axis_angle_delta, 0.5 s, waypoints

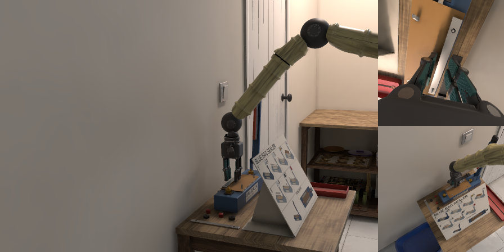R 741 -706 97, 0 0 -100, 74 -67 0, 30. Base. Camera 1432 1053 691, -27 -94 -19, -96 28 -3

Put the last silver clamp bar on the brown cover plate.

position: 6.7 8.1 2.9; rotation: 0.01 0.00 1.00 29.4; gripper: 3.3
base: 0.0 0.0 0.0
